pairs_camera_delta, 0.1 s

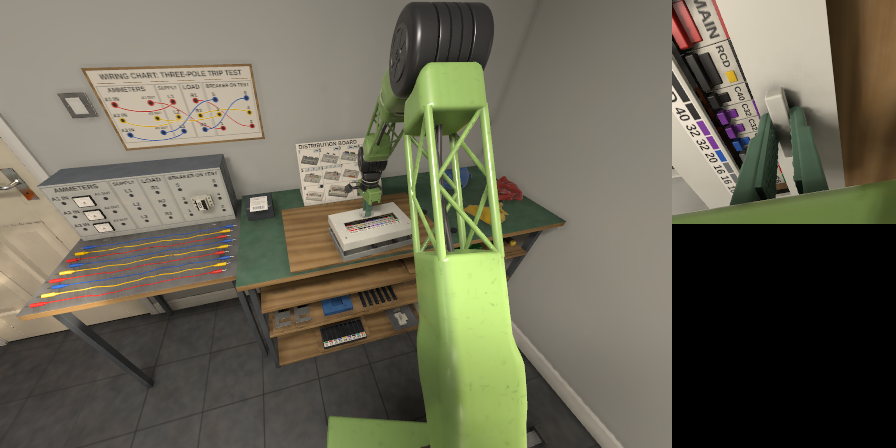R 126 -37 999, 0 78 62, -33 -59 74, 13. Base. Head 3 38. Camera 694, 0 -78 -62

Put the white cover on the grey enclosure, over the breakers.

position x=+0 y=+3 z=+3 rotation rx=-0.5 ry=+0.0 rz=+0.0 grip=-13 | base forward=+0 left=+0 turn_left=+0.0
